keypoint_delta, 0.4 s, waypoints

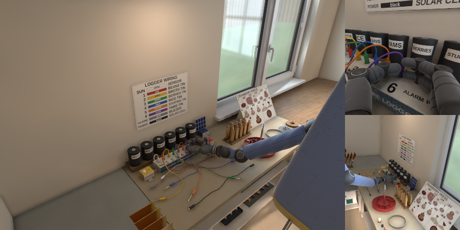R 81 867 1225, -88 8 47, 47 -2 88, 2, tips 0 -15 160, 15 8 162, -15 12 162. Base. Camera 937, -1 46 89, 100 3 0

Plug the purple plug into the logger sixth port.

R510500494490500479512500520t500490499i500516498m500513499
